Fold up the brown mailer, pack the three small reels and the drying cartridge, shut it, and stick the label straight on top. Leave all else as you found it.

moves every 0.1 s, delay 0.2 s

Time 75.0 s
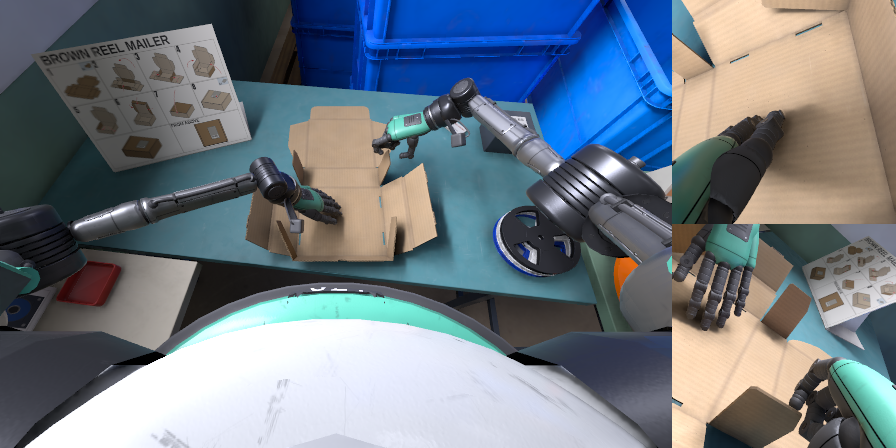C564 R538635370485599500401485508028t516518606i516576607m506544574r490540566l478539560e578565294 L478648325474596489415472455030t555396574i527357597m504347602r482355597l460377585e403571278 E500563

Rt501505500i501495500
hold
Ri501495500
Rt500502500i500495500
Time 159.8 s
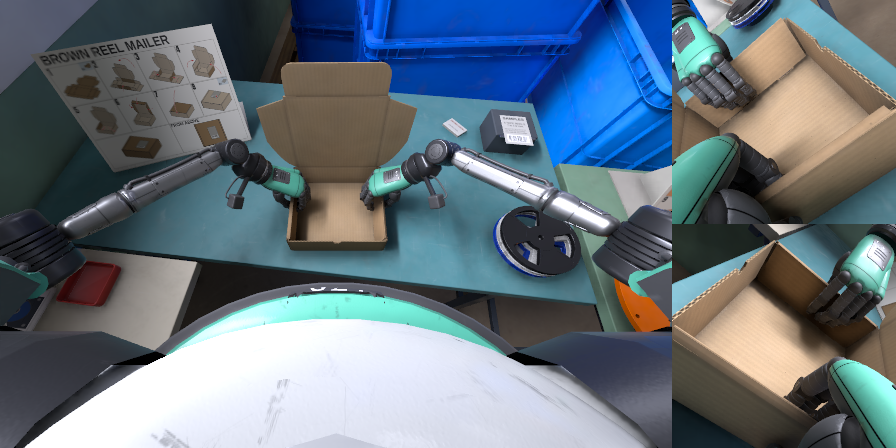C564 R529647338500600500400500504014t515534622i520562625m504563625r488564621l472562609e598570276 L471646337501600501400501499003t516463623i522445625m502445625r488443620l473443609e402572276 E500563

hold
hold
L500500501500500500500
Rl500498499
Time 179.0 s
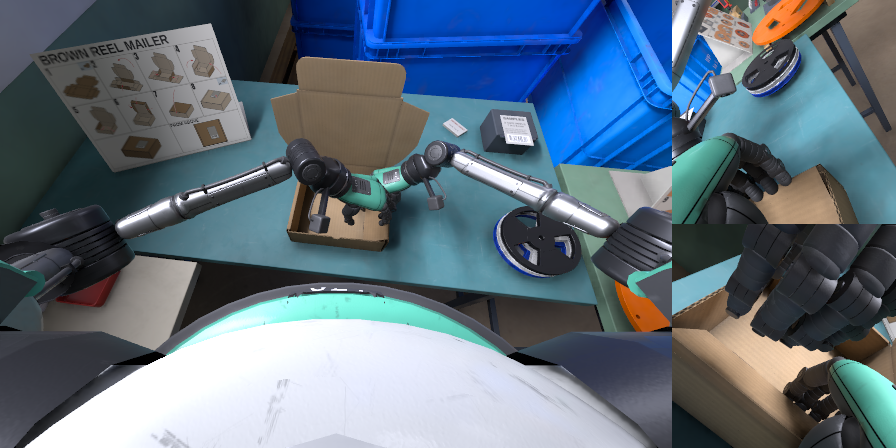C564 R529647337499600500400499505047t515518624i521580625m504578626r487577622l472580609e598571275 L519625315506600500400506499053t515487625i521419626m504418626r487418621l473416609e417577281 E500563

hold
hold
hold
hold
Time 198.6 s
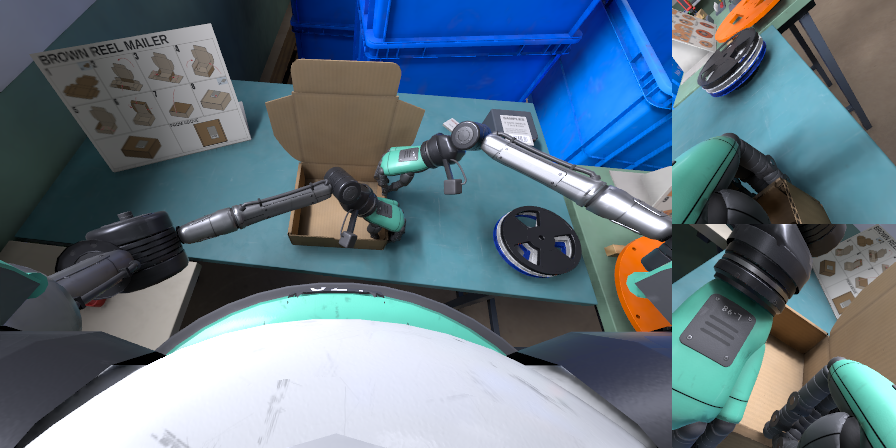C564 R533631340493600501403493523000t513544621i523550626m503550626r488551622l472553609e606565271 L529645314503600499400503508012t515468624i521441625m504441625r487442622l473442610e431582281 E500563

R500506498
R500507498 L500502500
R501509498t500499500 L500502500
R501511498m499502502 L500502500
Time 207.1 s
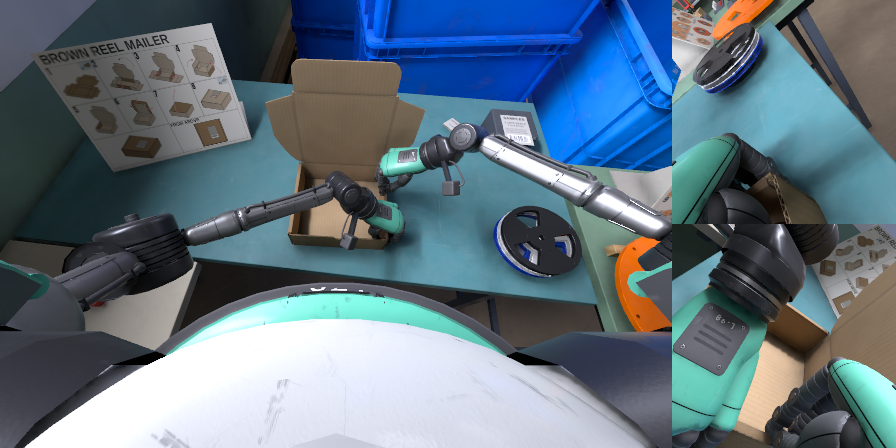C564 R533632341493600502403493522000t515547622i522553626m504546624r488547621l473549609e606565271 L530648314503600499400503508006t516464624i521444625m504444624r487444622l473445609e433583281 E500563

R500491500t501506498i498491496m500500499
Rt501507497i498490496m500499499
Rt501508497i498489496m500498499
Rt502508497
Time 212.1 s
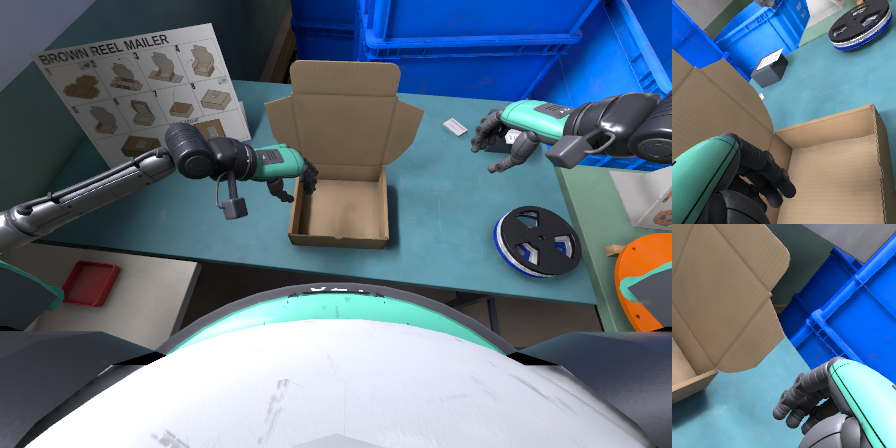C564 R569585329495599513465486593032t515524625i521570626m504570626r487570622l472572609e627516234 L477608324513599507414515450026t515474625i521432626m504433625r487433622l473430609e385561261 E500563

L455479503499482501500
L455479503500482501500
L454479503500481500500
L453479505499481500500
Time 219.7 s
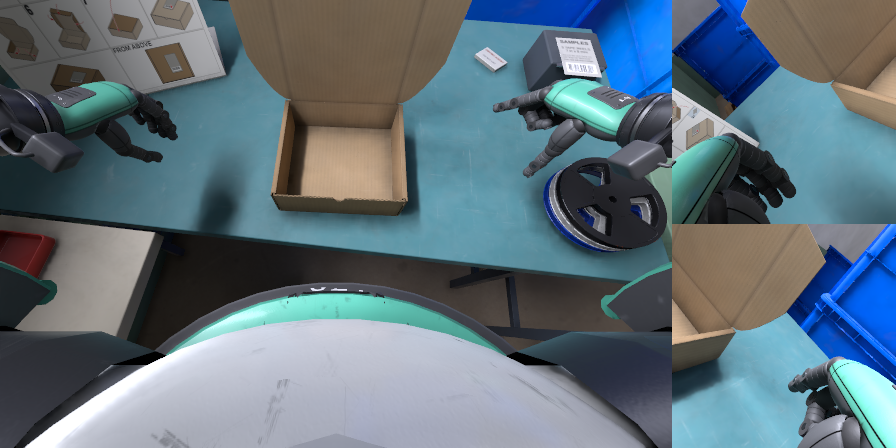C570 R574582320488597521464476590072t516488623i516606624m506543574r490540566l478539560e620491228 L428582316505599513466514407026t515474625i521432626m504433625r487433622l473430609e376497226 E500563

R537503491494516499500t500502500i500495501
R534502488494516499500t500505501i500495502r500500499l500500499
R532501486494516499500t501500500i500498500r500500499
R531501485494516498500i500499500r499500500
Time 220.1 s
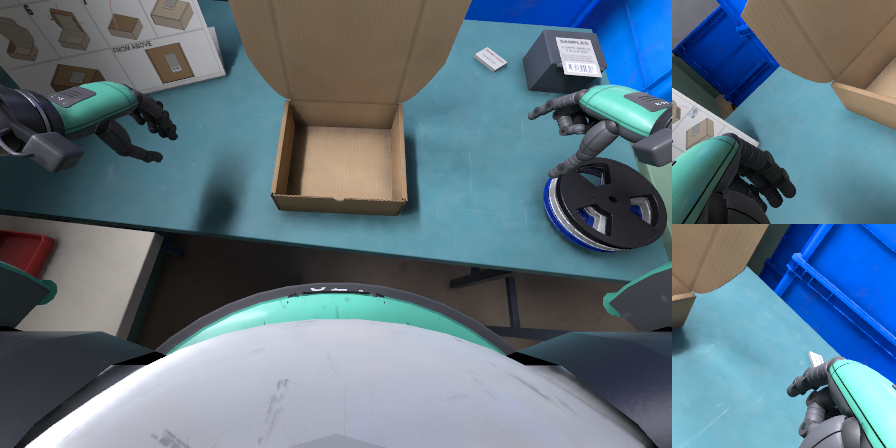C570 R587583319493598517481482597062t515495624i515601625m506543574r490540566l478539560e617487225 L428582316505599513466514407026t515474625i521432626m504433625r487433622l473430609e376497226 E500563

R530501484494516498500t500498500r500500501
R528500483495516499500
R527500482495516499500
R524500480494516499500
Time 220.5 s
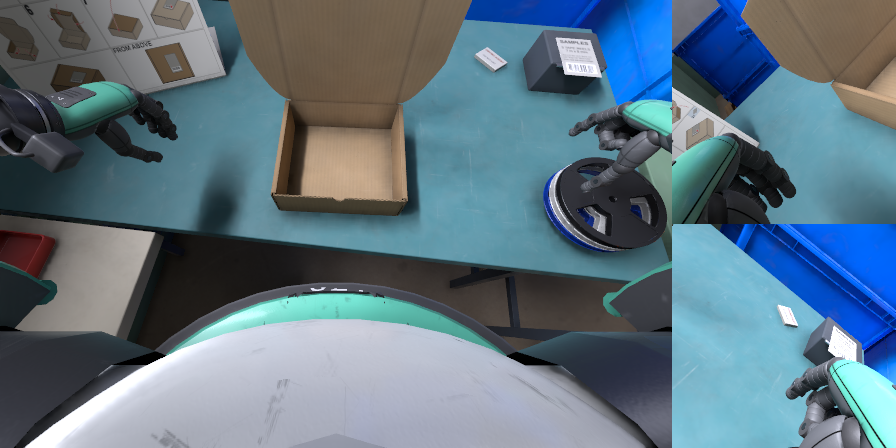C570 R603584311498600509508491599060t515496624i515598626m506543574r490540566l478539559e612480223 L428582316505599513466514407026t515474625i521432626m504433625r487433622l473430609e376497226 E500563

R519499479494515499500
R510499486496510499500
L500500500
hold
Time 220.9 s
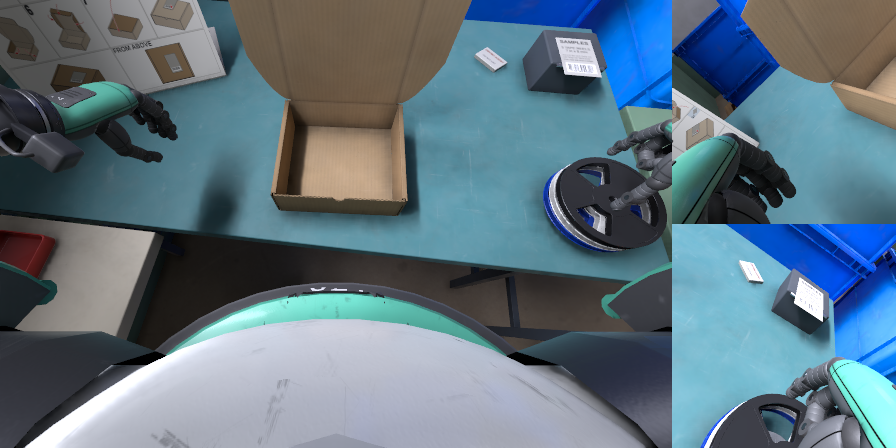C570 R613584303500600502531499595060t515495625i515598625m506543574r490540566l478539559e607474221 L428582316505599513466514407026t515474625i521432626m504433625r487433622l473430609e376497226 E500563

hold
R505515502500499500500t500502500i500498500
R509529503t500507500i500492500e525528503
R509531502500498500500t500511500i500489500e524530504
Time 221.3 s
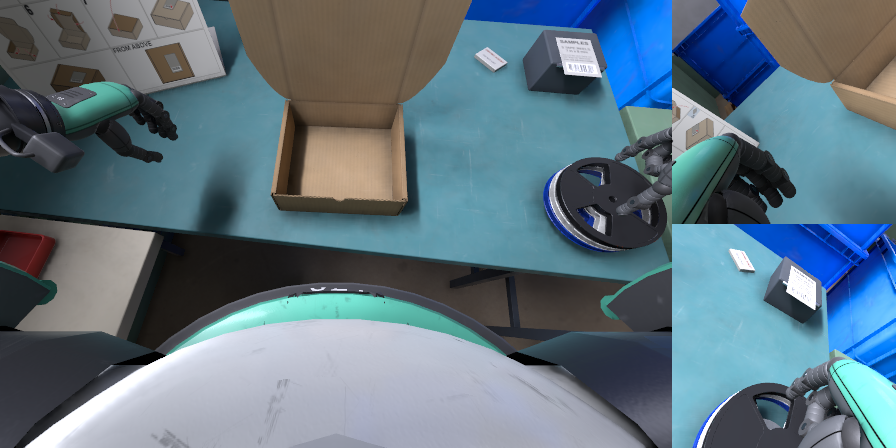C570 R614584301500600500534500594060t515496625i515598625m506543574r490540566l478539559e606473222 L428582316505599513466514407026t515474625i521432626m504433625r487433622l473430609e376497226 E500563

R507525501t500510500i500489500
R503518501t500510500i500489500
R500513500t500510500i500489500
R499507500t500509500i500489500
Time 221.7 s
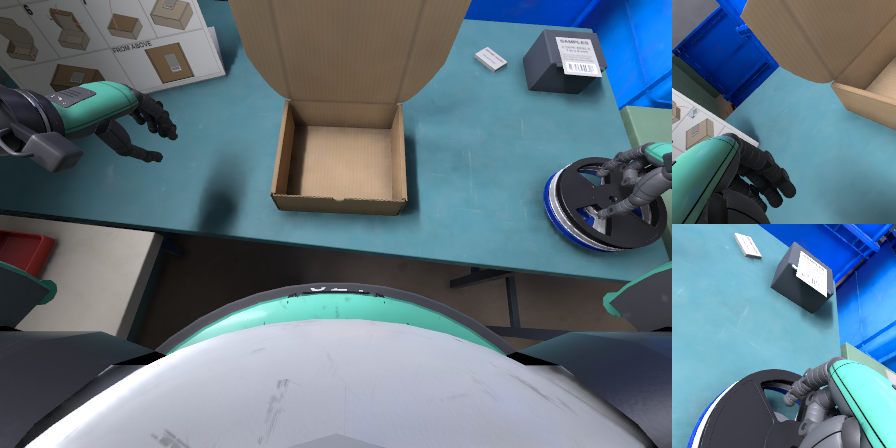C570 R617595302500600500532500595047t515504625i515589626m506543574r490540566l478539559e615485223 L428582316505599513466514407026t515474625i521432626m504433625r487433622l473430609e376497226 E500563

Rt500509500i500488500
Rt500509500i500488500
Rt500509500i500493500
Rt500510499i500494499
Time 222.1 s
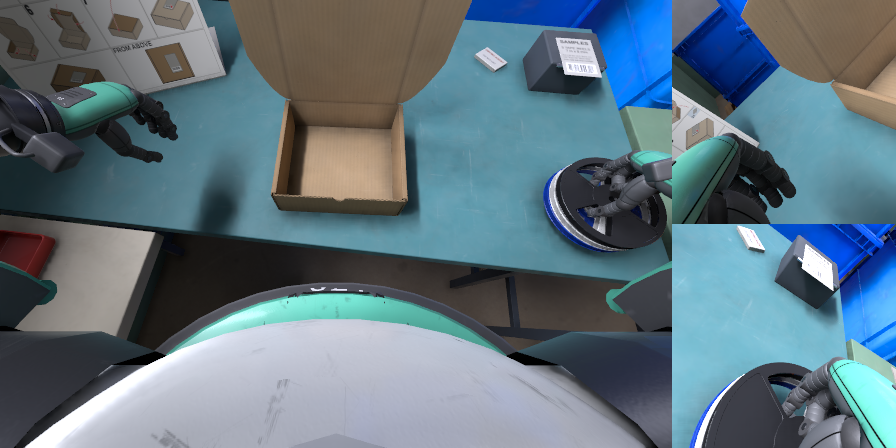C570 R618600302500600500532500595028t515516625i515575626m506543574r490540566l478539559e618489223 L428582316505599513466514407026t515474625i521432626m504433625r487433622l473430609e376497226 E500563

Rt501512497i502485496m500500499r500500498l501500499
Rt502524492i504471489m500500497r500500497l501500497
Rt504533487i507463483
Ri507465484m500500497r500500497
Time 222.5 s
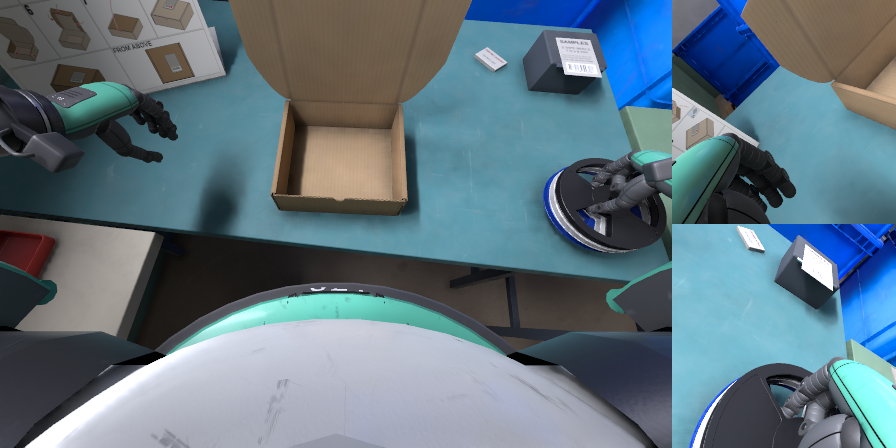C570 R618600302501600500532500595019t515523625i515569626m506543574r490540566l478539559e618489223 L428582316505599513466514407026t515474625i521432626m504433625r487433622l473430609e376497226 E500563

Rt503533488i506467486m500500497r500500497l501501498
Rt501524493i504475491m500500497l501501498
Rt500517496i503481495m500500497r500500497l500501498
R500498500500500501500t501516496i503482495m500500497r500500497l500500498
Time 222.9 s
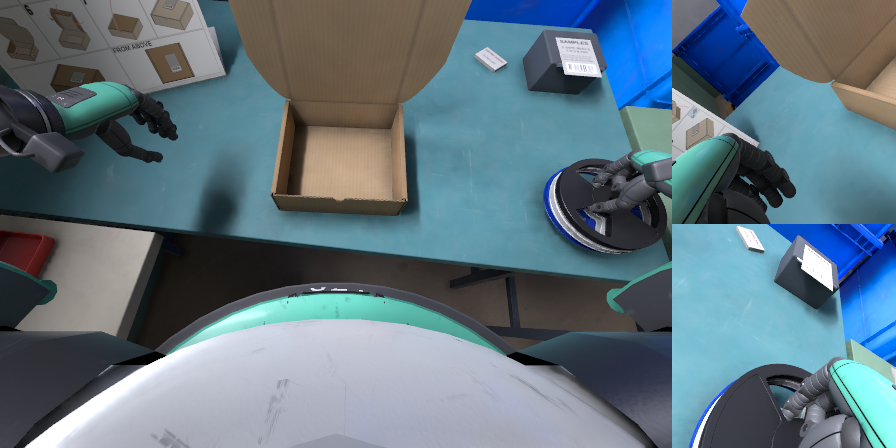C570 R618600302501600500532500595016t516523624i515566625m506543570r490540562l479539556e618489223 L428582316505599513466514407026t515474625i521432626m504433625r487433622l473430609e376497226 E500563

R500487499i503482495m500500497l500500498
R498476499t501515496i503483495m500500497r500501497l500501498
R485473502499497500500t500515497i502484496m500500497l500501498
R469477505499493500500t501518496i503481494m500501498
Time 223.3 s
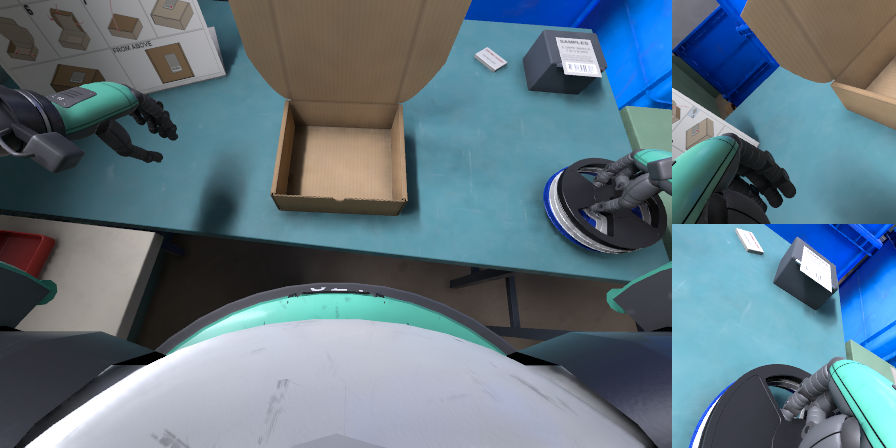C570 R618597302500600500532500595018t515523624i515566625m506543566r490540559l479540553e616487222 L428582316505599513466514407026t515474625i521432626m504433625r487433622l473430609e376497226 E500563

R456485508500489500500t502524494i504476492r499501499l500501499
R449493510500487501500t502528492i504473490m500501499
R449497510500487501500t503531490i505470487m500501499r499501499e503501516
R466498508500491501500t503533488i506467485r500501499
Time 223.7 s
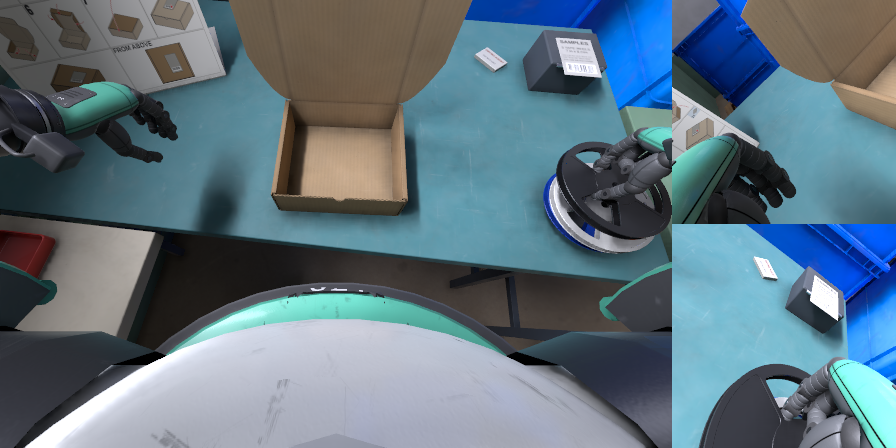C570 R606588304500600500523500597018t515522624i516566625m506544564r490541557l479541551e611478224 L428582316505599513466514407026t515474625i521432626m504433625r487433622l473430609e377497226 E500563

R487499504500496500500t504535487i507466484r500502499
Rt503534488
Rt503533488i506467485
Rt503531489i506469486
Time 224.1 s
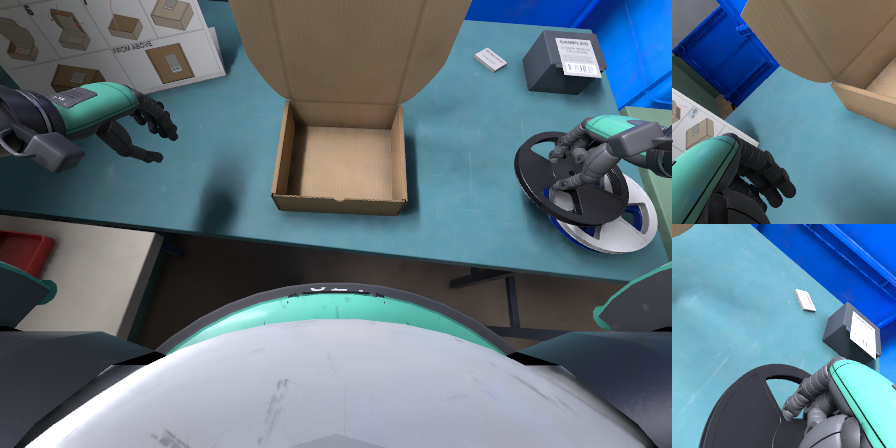C570 R591587308500600499510501599017t515523624i516566625m506545563r490542556l478542551e612478229 L428582316505599513466514407026t515474625i521432626m504433625r487433622l473430609e376497226 E500563

R500500500t502528491i505472489
Rt502526492i505473489 L500497500
Ri504473490e506502500 L500493500e500495499
R500500499e511503501 L500489499e498492499
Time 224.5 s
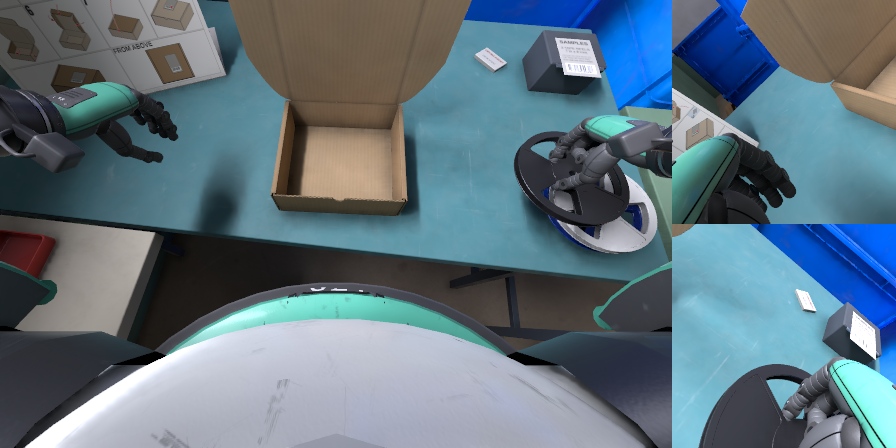C570 R591588308500600499510501599017t515523624i515566625m506545563r490543556l478542551e612478229 L428582317505599513466514407026t515474625i521432626m504433625r487433622l473430609e376497226 E500563

Re515504502 L500486499e497489499
Re515505502 L500484499e497488500
Rt503524493i505474490e515505502 L500482500e497487499
Rt503523493i505475491e514505502 L500481500e497486499
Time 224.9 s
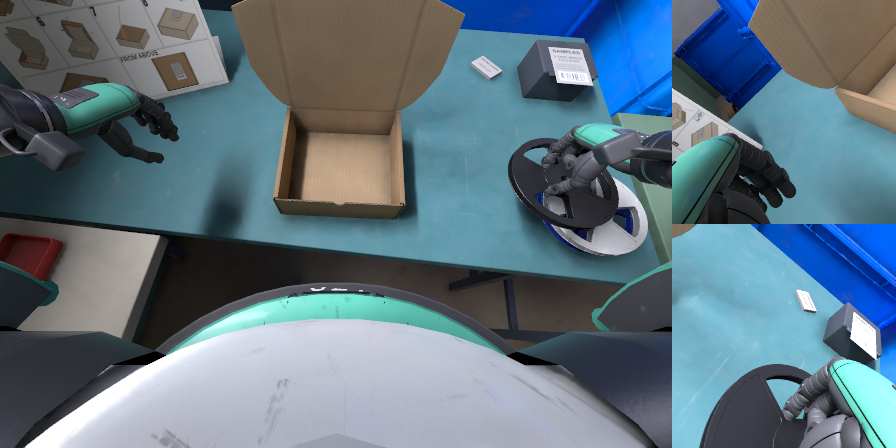C569 R591591309499600499510501599017t515523624i515566625m506545563r490543556l478542551e615483231 L428582318506599513466514407026t515474625i521432626m504433625r487433622l473430609e376497226 E500563

Ri504476491e513505502 L500481500e497485500
R499500500i502475491e511504501 L500482500e498485500
R500499500t503528491i503471488e509503500 L500483500e498487500
R500499500e507503500 L500486500e498489500
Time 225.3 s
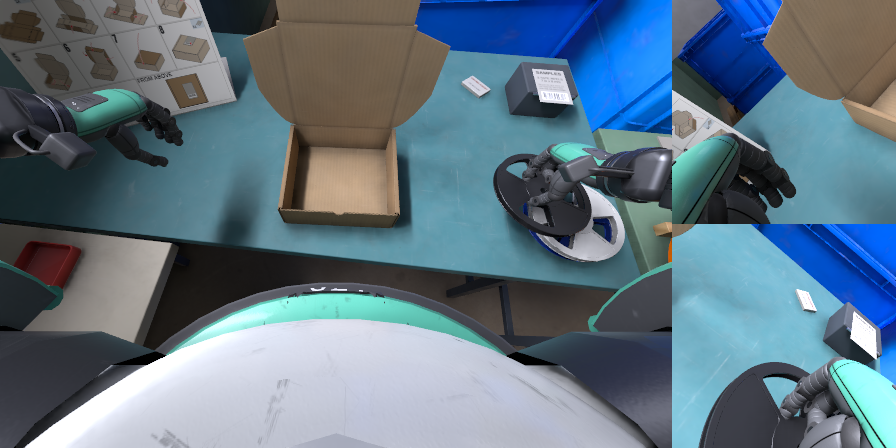C567 R592601312499600499510501599018t515523624i517566626m506545563r490543556l478542551e621495235 L429583321505599513466514407026t515474625i521432626m504433625r487433622l473430609e375501229 E500563

Re505501500 L499488500e498490500
R499499500 L499492500e499494500
Le500497501
hold
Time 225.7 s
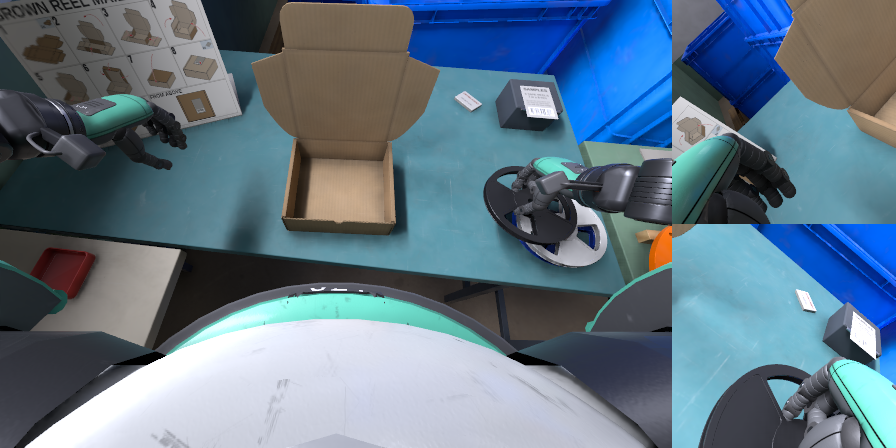C566 R592609314499600499511501599018t516523624i515566625m506545563r490543556l478542551e625503237 L428584323506599513466514407026t515474625i521432626m504433625r487433622l473430609e374503231 E500563

Rt502527492i505472489
hold
hold
R498499500501499500500t503529491i500470487
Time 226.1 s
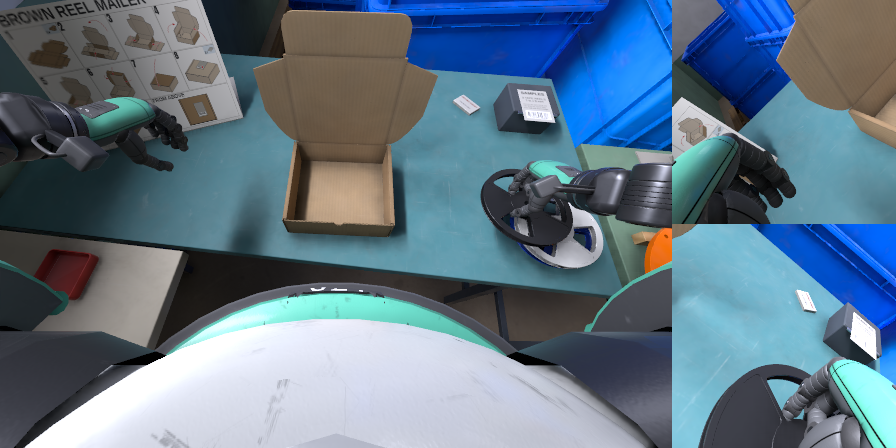C566 R591610314500600499511501599018t516523624i515566625m506545563r490543556l478542551e625505238 L428585323506599513466514407026t515474625i521432626m504433625r487433622l473430609e374504232 E500563

R490499501501497500500t506533488i500467484
R480498502501495500500t507534488i500466483
R474497504501493500500i502466484
R472497505500493500500t506532489i505468486
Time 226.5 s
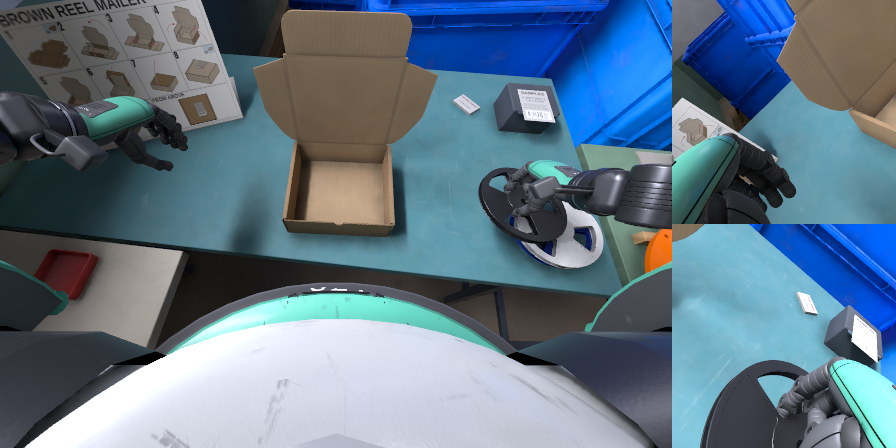C566 R590610315499600500509500600017t513523624i519565626m506545563r490543556l478542551e625506238 L428584323506599513466514407026t515474625i521432626m504433625r487433622l473430609e374503232 E500563

R472498505500493500500t504531490i505470487
R472498505500493500500t503529491i504472489
R472497505501493500500t502527492i504474490
R472497505501493500500t502526492i504475490
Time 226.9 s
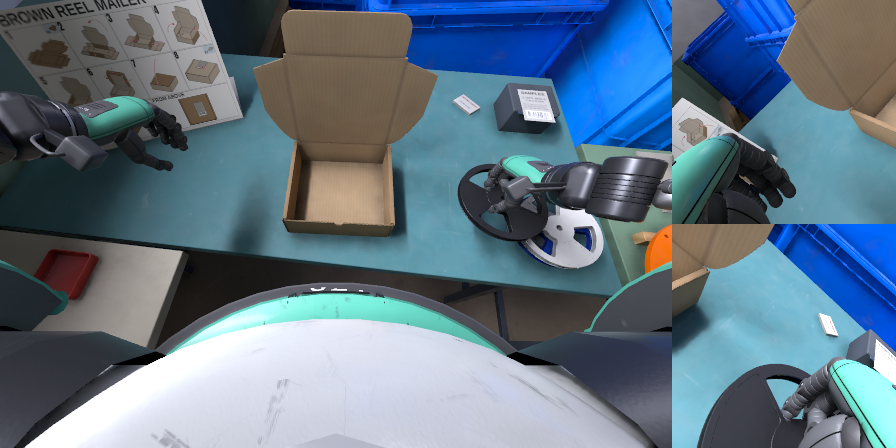C566 R578609316500600500499500600018t517523624i515565625m506545563r490543556l478542551e627513240 L428584323506599513466514407026t515474625i521432626m504433625r487433622l473430609e374503232 E500563

R472498506500493500500t502525493
R472498506500493500500i504476491
R472498506501493500500
R472499506501493500500
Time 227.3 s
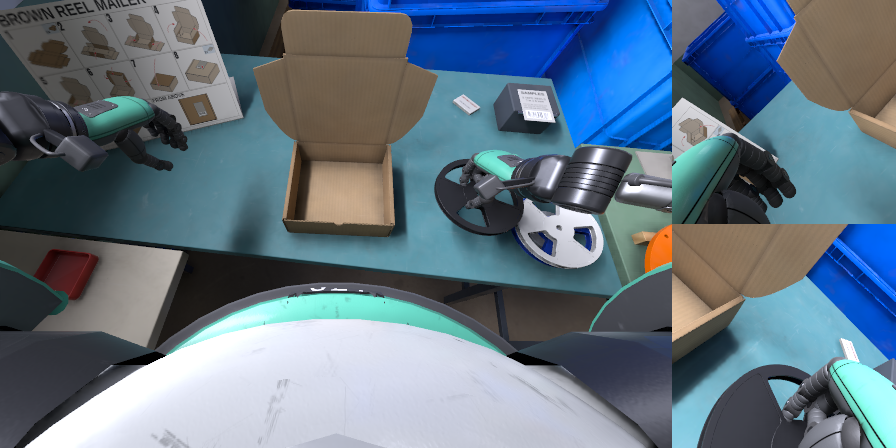C566 R566609319500600500488500599018t517523624i515565625m506545563r490543556l478542551e628527241 L428584323505599513466514407026t515474625i521432626m504433625r487433622l473430609e374503232 E500563

R472499505500494500500t502526492i505475490
R472499505500494500500
R472499505501493500500t502528491i505473489
R472499505501493500500t502532489i502469486
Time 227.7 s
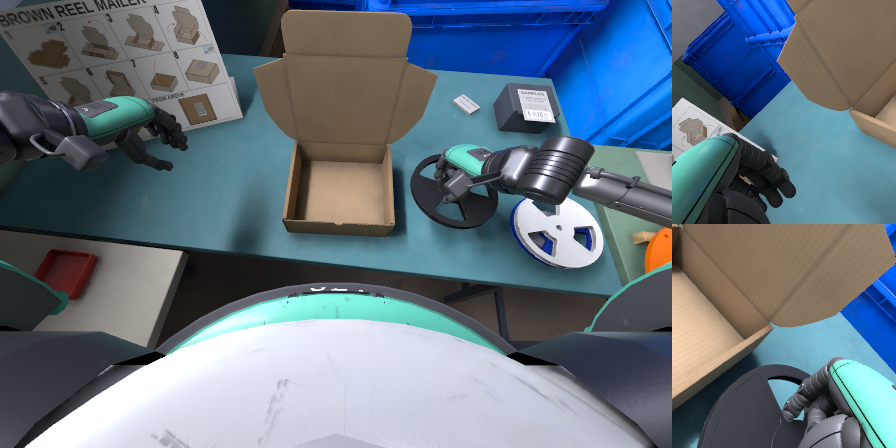C566 R555609321500600500479500598018t517522624i515565625m506545563r490543556l478542551e625546243 L428584323505599513466514407026t515474625i521432626m504433625r487433622l473430609e374503232 E500563

R472499505501494500500t504536487i502466483
R472499505500494500500t505536487i503465483
R472499505500493501500t505535487i504466484
R472498505501493501500t505534488i505468485
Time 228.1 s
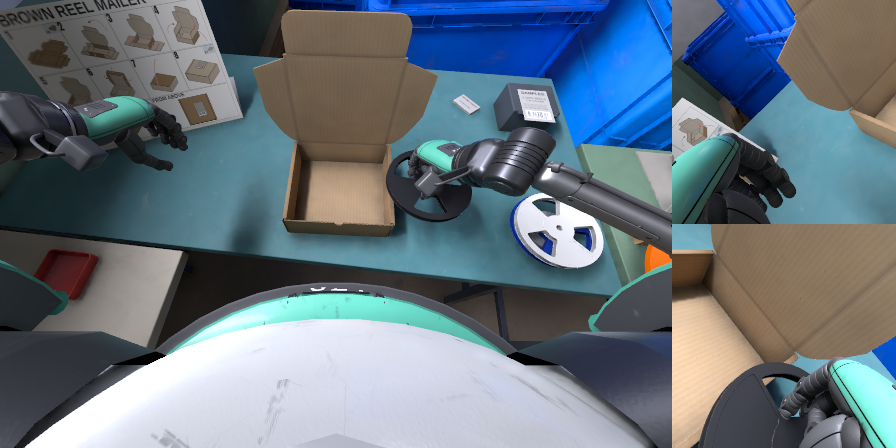C566 R543609323500600501470499595017t515523624i518565625m506545563r490543556l478542551e618560248 L428584323505599513466514407026t515474625i521432626m504433625r487433622l473430609e374503232 E500563

R472499505501493500500t504531489i505470487
R472499505500493500500t504529490i505472488
R472499505500494500500t503528491i505473489
R472499505500494500500t502527492i505474490
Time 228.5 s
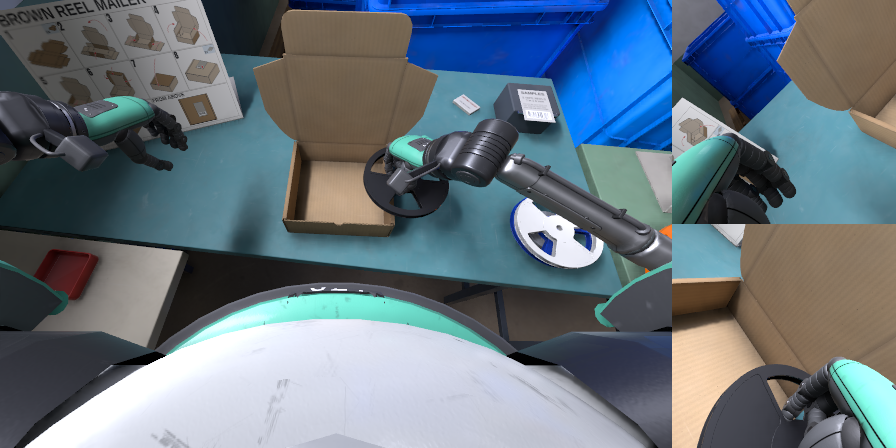C566 R530608326499600501459499591017t517523624i515565625m506545563r490543556l478542551e610569255 L428584323505599513466514407026t515474625i521432626m504433625r487433622l473430609e374503232 E500563

R472499505501494500500t501526492i505475490
R472499505501493500500
R473499505500493500500t502528491i500472488
R473499504500494500500t505532489i501468485
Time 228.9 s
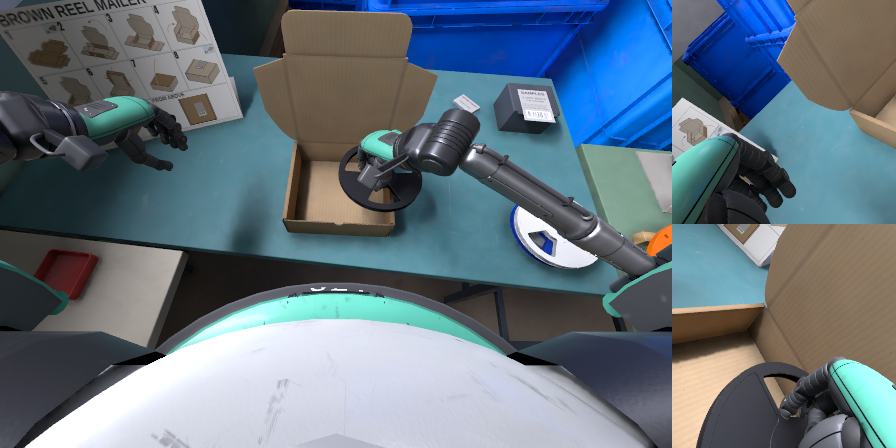C566 R517609328499600500451499587017t517523624i520565626m506545563r490543556l478542551e601575262 L428584323505599513466514407026t515474625i521432626m504433625r487433622l473430609e374503232 E500563

R472499505501494500500t506533488i502466484
R472501505501494500500i504468485
R476510504500494501500t503531489i506470487
R482520503500495501500t501529490i505472488
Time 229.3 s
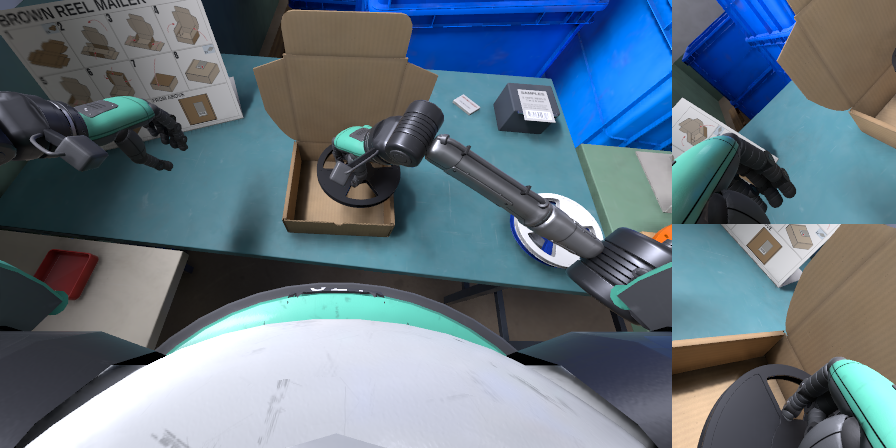C566 R505608330500600501442499582017t517523624i515565625m506545563r490543556l478542551e592579269 L428584323505599513466514407026t515474625i521432626m504433625r487433622l473430609e374503232 E500563

R490529501t501528491i505472489
R496534500i505473489
R499536500t502527492
R500534500t501527492i505473490
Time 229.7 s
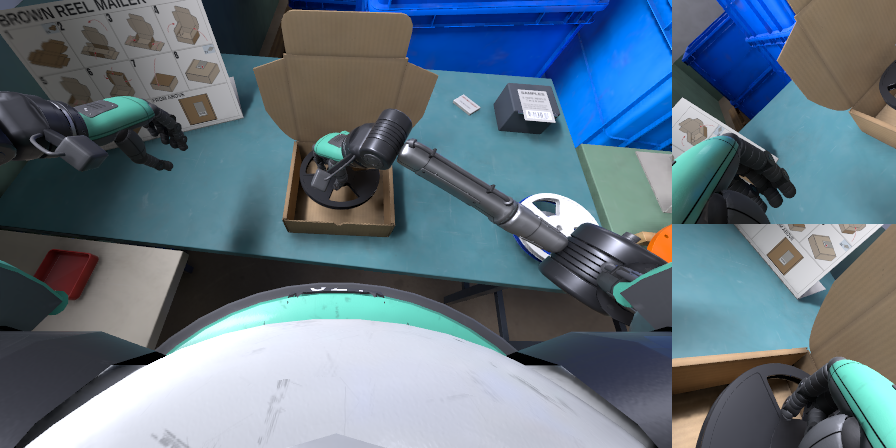C566 R498615332499600500437499578017t518523624i516565625m506545563r490543556l478542551e586581271 L428584323506599513466514407026t515474625i521432626m504433625r487433622l473430609e374503232 E500563

R501526500t501526492i505474490
R500516499
R500507500t503528491i500472488
Rt505532489i500467485
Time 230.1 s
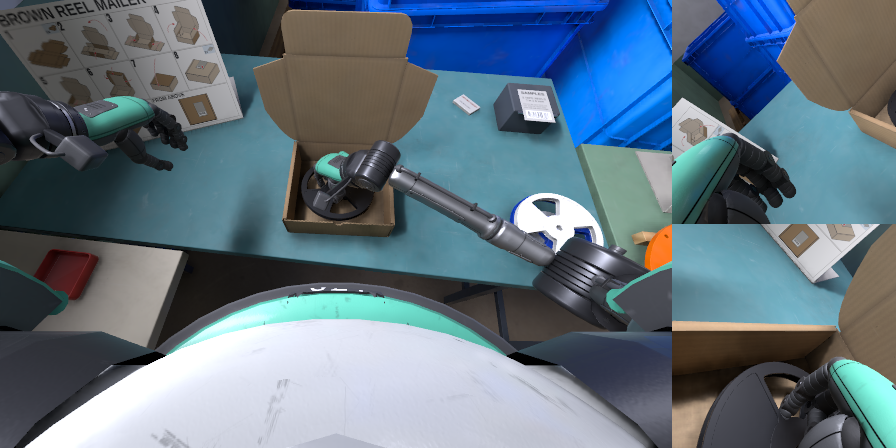C566 R497630332499600500437499578018t517523624i518565625m506545563r490543556l478542551e585584267 L428584323506599513466514407026t515474625i521432626m504433625r487433622l473430609e374503232 E500563

Rt506535487i500465483
Rt507535487
Rt504526492i503474490
Rt500509498i502491498
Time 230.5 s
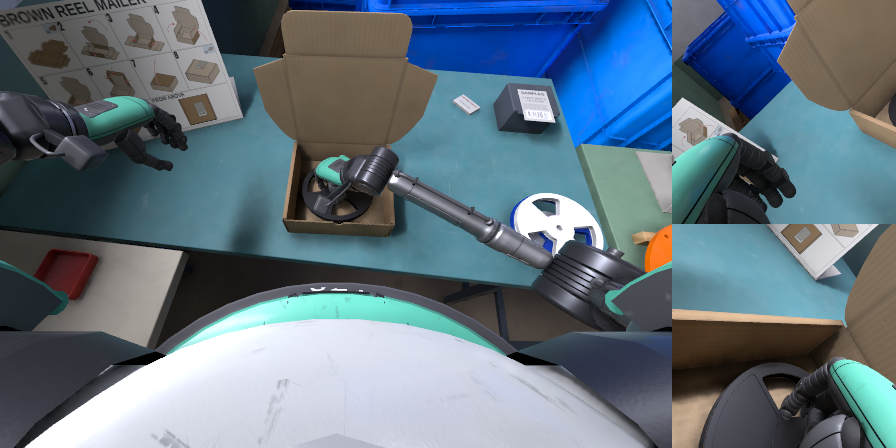C566 R497633332499600501437499578017t516523624i516565625m506545563r490543556l478542551e585585267 L428584323506599513466514407026t515474625i521432626m504433625r487433622l473430609e374503232 E500563

Rt498500500i502501500
Rt497499500i501501500
Rt498499500i501502500
Rt499499500i501502500
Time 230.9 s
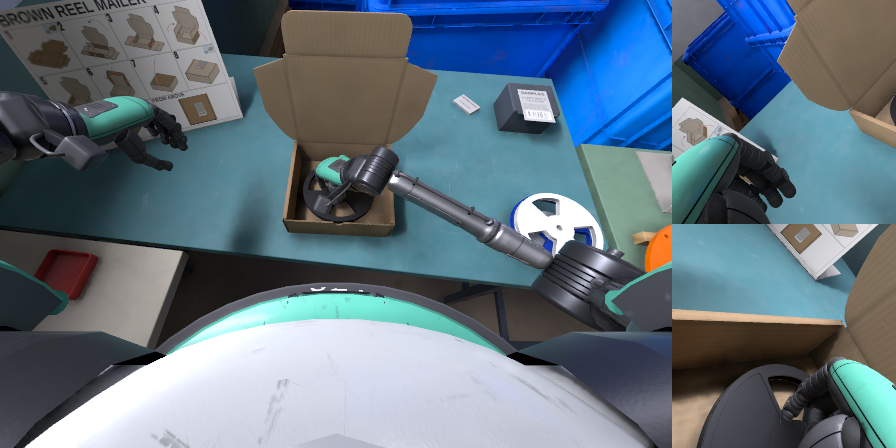C566 R497633332499600501437499578019t517521624i516566625m506545563r490543556l478542551e585585267 L428584323506599513466514407026t515474625i521432626m504433625r487433622l473430609e374503232 E500563

Rt500496500i502506500m500499502r500499501l500499501
Rt500490500i500513500m500499506r500500503l500500503
Rt500488499i499516499m500498507r500499504l500499504
Rt500493500i498509500m500499507r500497505l501497504
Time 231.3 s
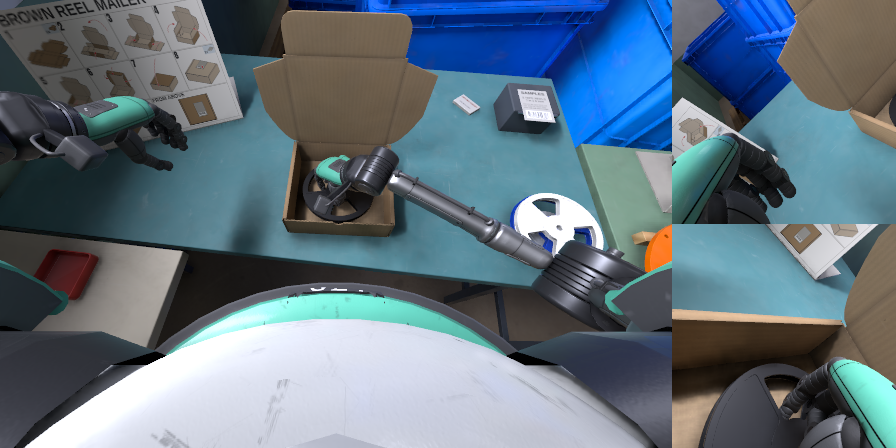C566 R497633332499600501437499578023t515520624i517569626m506545563r490543556l478542551e585585267 L428584323506599513466514407026t515474625i521432626m504433625r487433622l473430609e374503232 E500563

Rt500499500i498502500m500500506r500498506l501498505
Rr500500504
Rt500502500r500501503
Rm500500501r500500502l500500502
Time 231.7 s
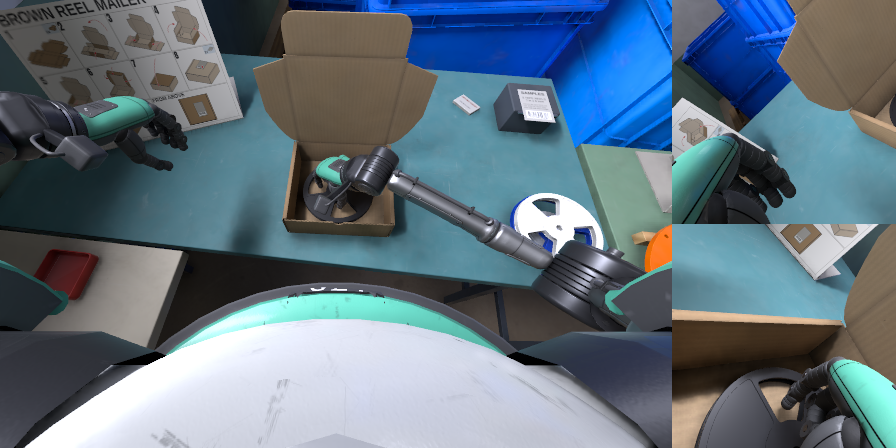C566 R497633332499600501437499578040t515509624i516584625m506543571r490541561l478540556e585585267 L428584323506599513466514407026t515474625i521432626m504433625r487433622l473430609e374503232 E500563

hold
hold
R500482500t500494500i500506500r500499501
R500464500t500489500i500512500
R500456500t500485500i500515500e504490513
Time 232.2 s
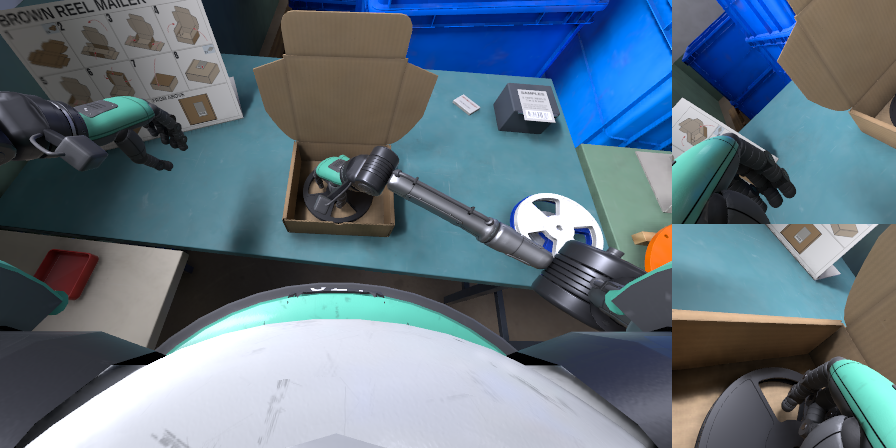C566 R497632332499600500437499578037t515511624i515582626m506543574r490541566l478539560e585585267 L428584323506599513466514407026t515474625i521432626m504433625r487433622l473430609e374503232 E500563

R503459499
R516469497499504499500t500494500
R531481494499508500500
R543491492499511500500
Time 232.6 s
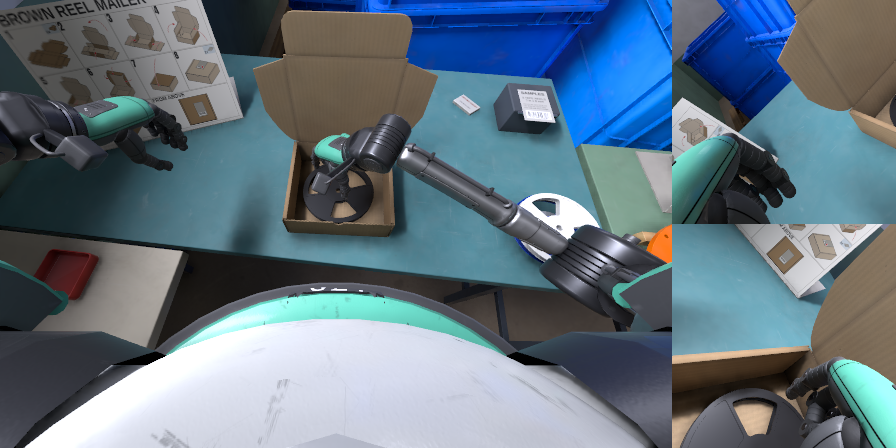C566 R498614332499600501438499578060t515496624i515598626m506543574r490540566l478539560e587581271 L428584323506599513466514407026t515474625i521432626m504433625r487433622l473430609e374503232 E500563

R549496491500512500500
R551498490500513499500
R550499490499513499500
R550498490499513500500
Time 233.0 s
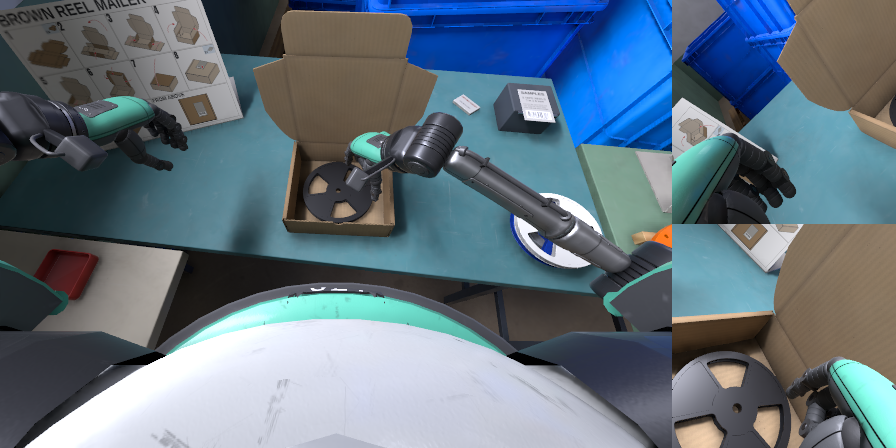C566 R517610328499600501452499587060t515496624i515598626m506543574r490540566l478539560e599577263 L428584323506599513466514407026t515474625i521432626m504433625r487433622l473430609e374503232 E500563

R550498491499513500500
R550499491499513500500e533460476
R551500492499513499500
R552500493499513499500
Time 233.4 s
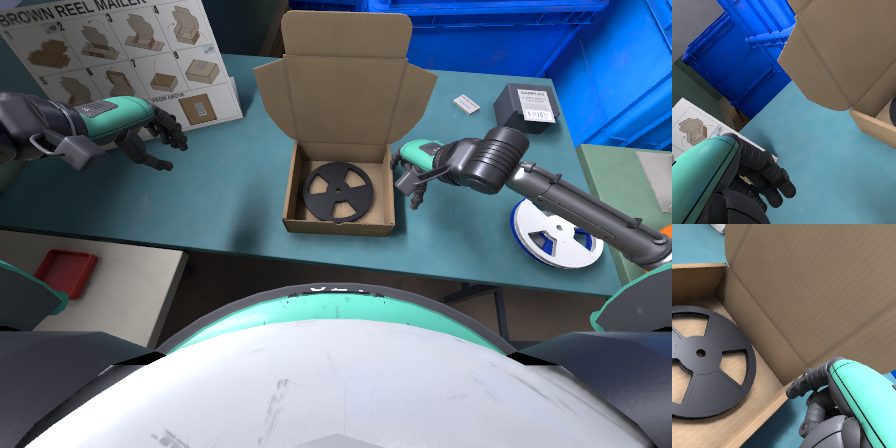C566 R539610324499600501470499595060t515496624i515598626m506543574r490540566l478539560e614566250 L428584323506599513466514407026t515474625i521432626m504433625r487433622l473430609e374503232 E500563

R552501495499513500500
R552502494499513500500
R552501492499513499500
R551500489499514499500
